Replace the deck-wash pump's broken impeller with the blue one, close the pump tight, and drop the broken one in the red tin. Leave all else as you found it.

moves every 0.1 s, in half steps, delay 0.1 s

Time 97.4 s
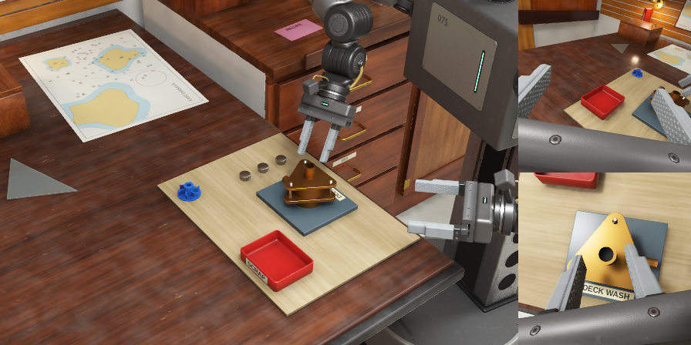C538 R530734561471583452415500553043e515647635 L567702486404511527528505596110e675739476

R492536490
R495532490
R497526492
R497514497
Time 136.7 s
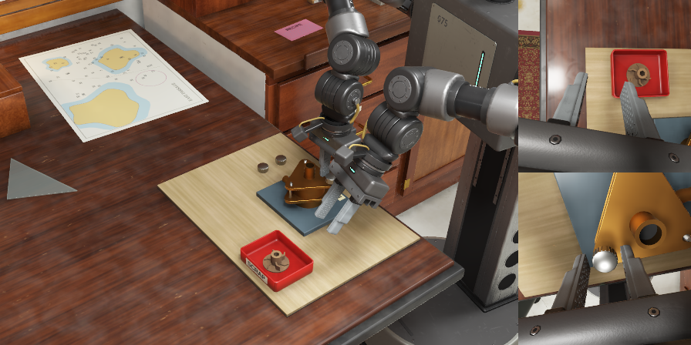C538 R541743556499600500433499574035e536640610 L532723497449583477460500591037e610649473

R500500500499384499500e496502502
R499500501500382500500e499500501
R499500501500382500500
R500500500500384500500e500500500
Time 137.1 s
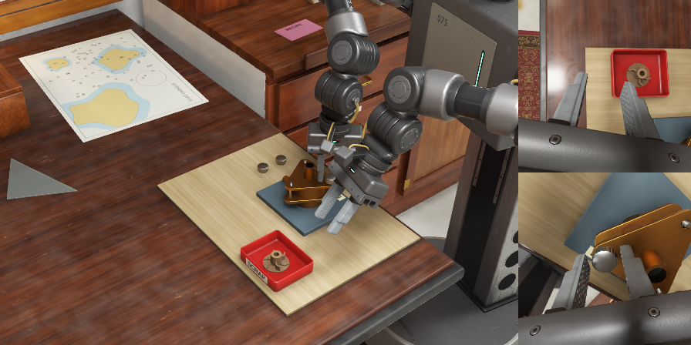C538 R541743556500600500400500496035e535640610 L532723497449583477460500591037e610649473

R500500500500384500500e499502501
R500500500500386500500e499500501
R500498500500384500500e496504502
R500498500500382500500
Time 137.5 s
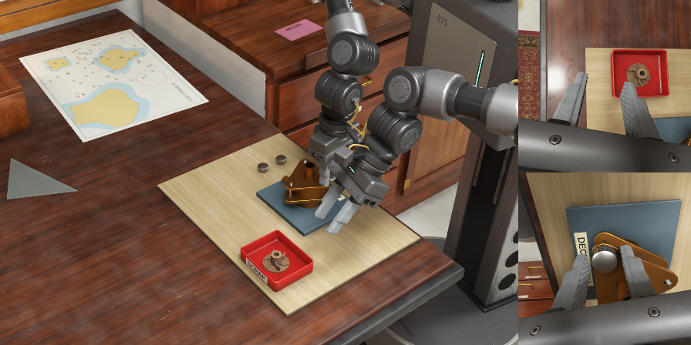C538 R541743555500600500438500422035e535640610 L532723497449583477460500591037e610649473

R500500500500382500500e501498501
R500500500500384500500
R501500501500400500481
R501500501500480500500
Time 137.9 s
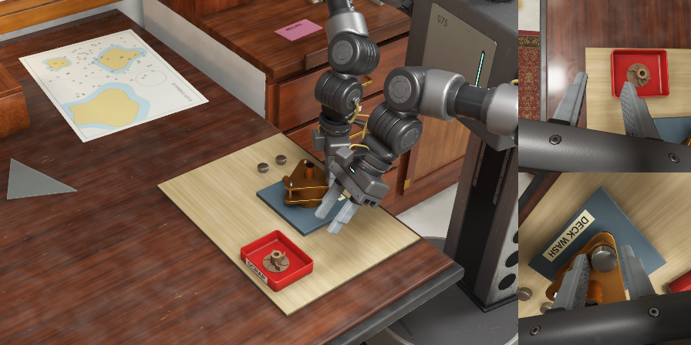C538 R541743555500600500519500402035e536640610 L532723497449583477460500591037e610649473

R501500501500568500500
R500500500499610499500
R500500500499618499500
R500500500500620500500
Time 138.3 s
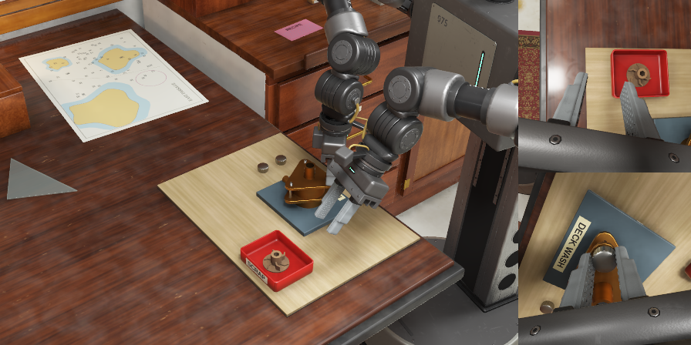C538 R541743555500600500473500404024e534641610 L532723497449583477460500591037e610649473

R500500500500620500500
R500500500500618500500
R500500500500618500500
R500500500499618499500
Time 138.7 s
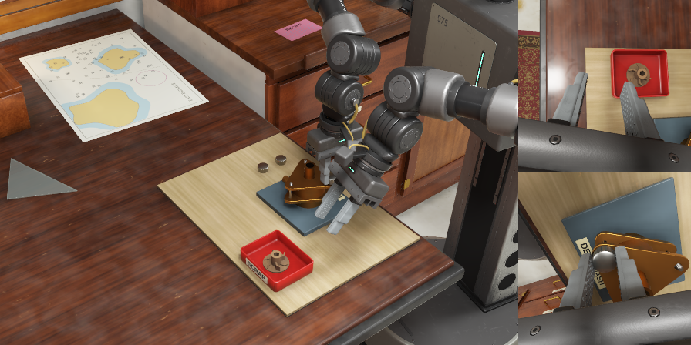C538 R541743555499600500408500460024e530647611 L532723497449583477460500591037e610649473

R500500500499620499500
R500500500500618500500e489522501
R500500500500620500500e493512502
R500500500500618500500e497506500
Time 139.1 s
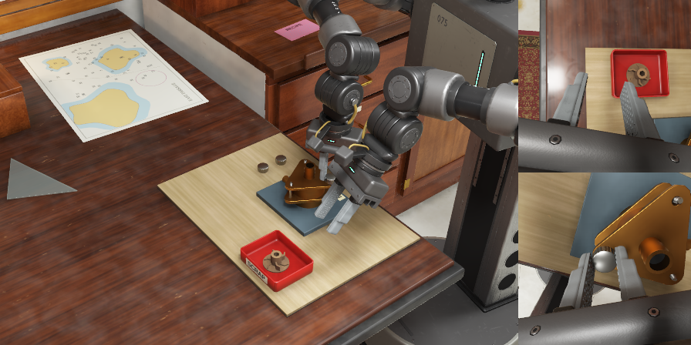C538 R541743555499600500411500546024e526653612 L532723497449583477460500591037e610649473

R500500500500618500500e497502503
R500500500499618499500e500498500
R500500500500618500500e500500500
R500500500500620500500e500500500
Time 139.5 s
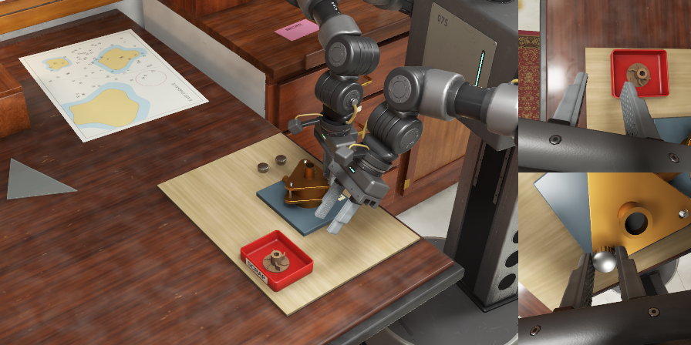C538 R541743555499600500480500598024e526654612 L532723497449583477460500591037e610649473

R500500500499618499500e499502501
R500500500499616499500e499500501
R500500500499620499500e499502501
R500500500500620500500e500500500
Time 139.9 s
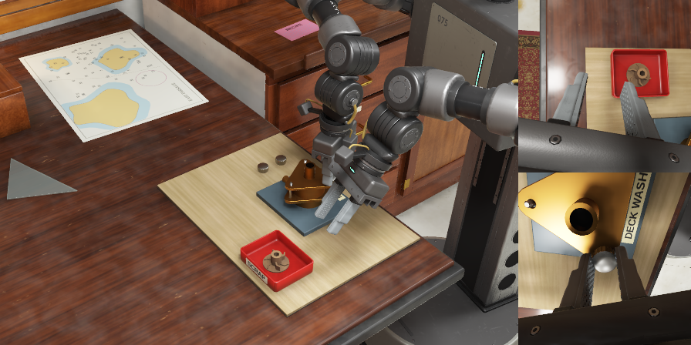C538 R541743556500600500563500578024e526654612 L532723497449583477460500591037e610649473

R500500500500618500500e499502501
R500500500500618500500e499500501
R500500500500618500500e497506500
R500500500500618500500e499500501
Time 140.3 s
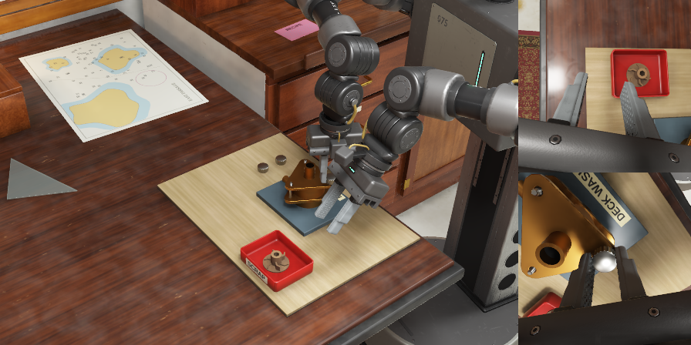C538 R541743556500600500600500500024e526654612 L532723497449583477460500591037e610649473

R500500500500602500511
R500500500500520500500e503494500
R500500500500432500500
R500500500500390500500
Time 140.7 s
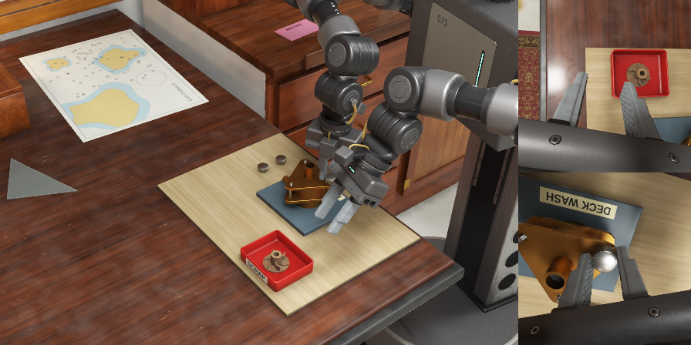C538 R541743556500600500593500462034e526654612 L532723497449583477460500591037e610649473

R500500500500382500500e514472499
R500500500500382500500
R500498500500382500500
R501500501500382500500e518472498
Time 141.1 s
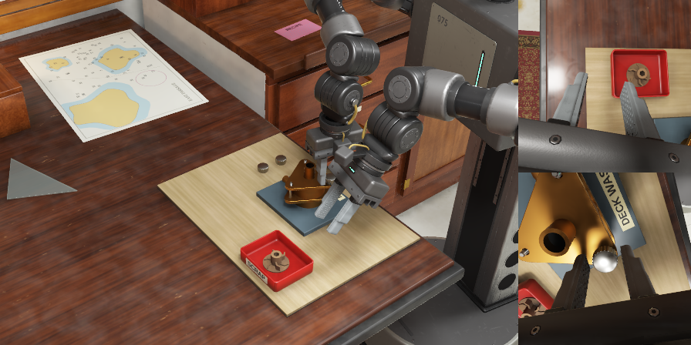C538 R541743555500600500588500547035e529649611 L532723497449583477460500591037e610649473

R501500501500382500500
R500498500500382500500
R500500500500380500500e521472498
R500500500499382499500
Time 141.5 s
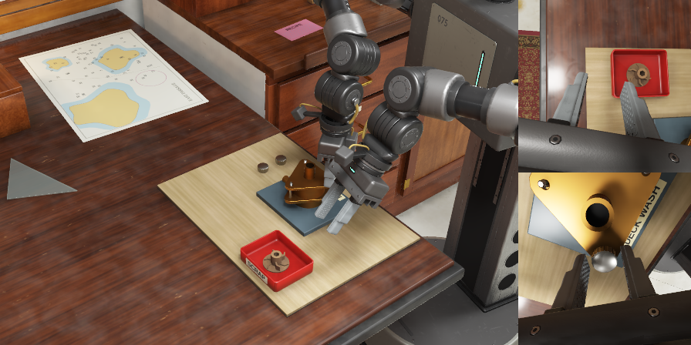C538 R541743555500600500520500598035e533643610 L532723497449583477460500591037e610649473

R500498500500382500500e508488500
R500500500499382501500e496502502
R500500500500382500500
R499500501500382500500e500500500
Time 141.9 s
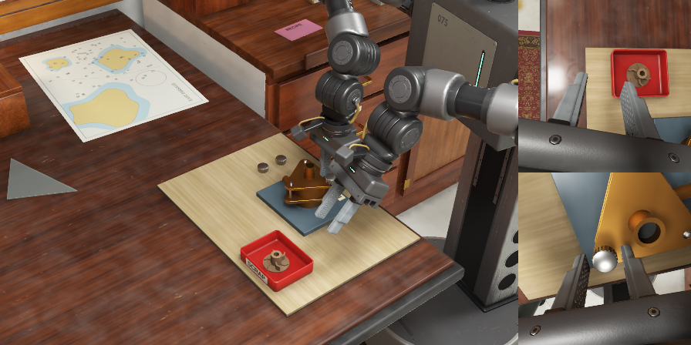C538 R541743555500600500436500577035e535641610 L532723497449583477460500591037e610649473

R500498500500380500500e494504503
R500500500500382500500
R500500500500380500500e499500501
R500500500500382500500
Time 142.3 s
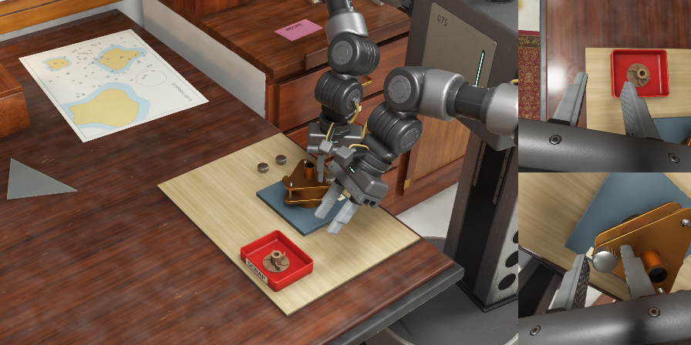C538 R541743556499600500400499499035e536640610 L532723497449583477460500591037e610649473

R500500500500384500500e499500501
R499500501500382500500e497500503
R501500501500382500500e499500501
R499500501500380500500e497502503
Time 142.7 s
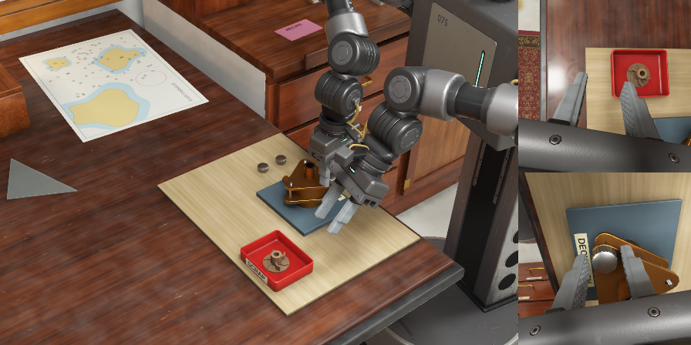C538 R541743556500600500437500423035e535640610 L532723497449583477460500591037e610649473

R500498500500380500500
R500500500500380500500
R501500499500390500500
R501500501500432500500
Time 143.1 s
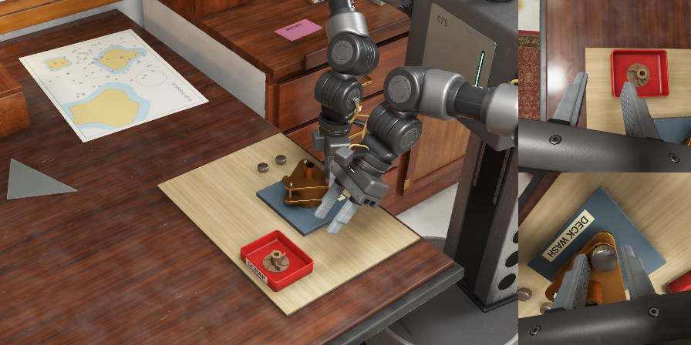C538 R541744555500600500520500402035e537638609 L532723497449583477460500591037e610649473

R500498503500476500500
hold
R500500500500500500500
hold
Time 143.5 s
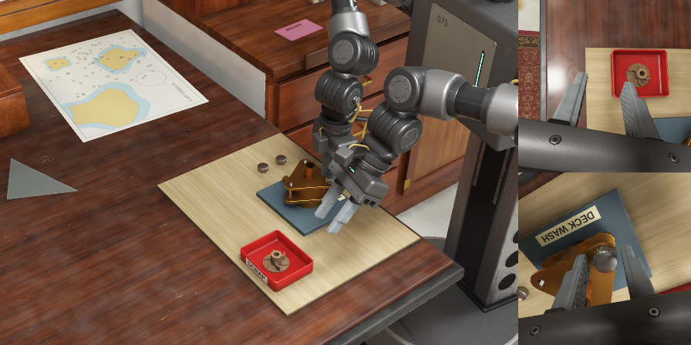C538 R541743556500600500540500408035e539637609 L532723497449583477460500591037e610649473

R500500500500508500480
R500500500500550500500
R500500500500594500500
R500500500500614500500
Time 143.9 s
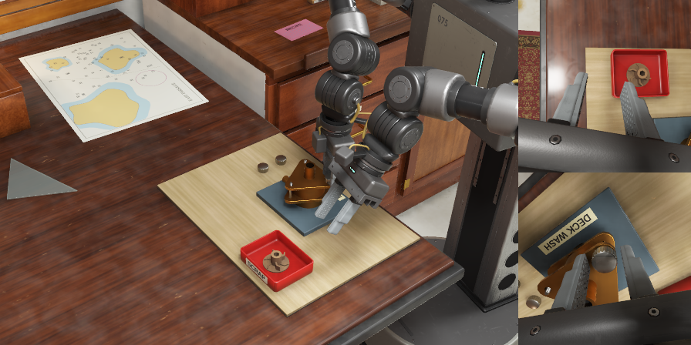C538 R541743555500600500515500401035e538638609 L532723497449583477460500591037e610649473

R500500500500616500500
R500500500500618500500
R500500500500620500500
R500500500500620500500
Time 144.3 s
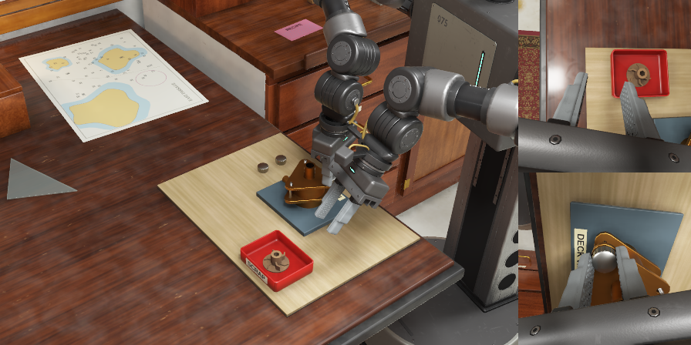C538 R541743555500600500434500425025e533643610 L532723497449583477460500591037e610649473

R500500500500618500500
R500500500500618500500
R500500500500618500500e485522505
R500500500500618500500
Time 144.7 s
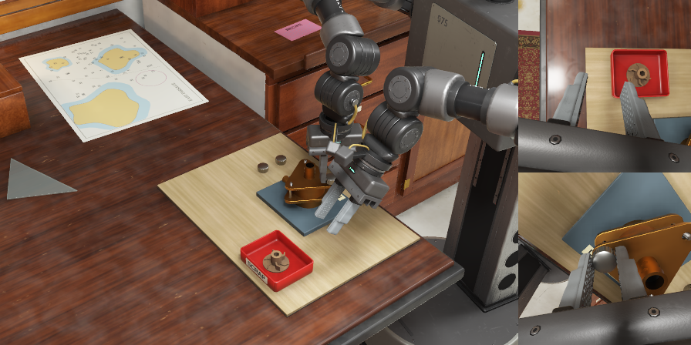C538 R541743555500600500400500504025e528650611 L532723497449583477460500591037e610649473

R500500500500620500500
R500500500500620500500e490516502
R500500500500618500500e499504499
R500500500500618500500e500500500
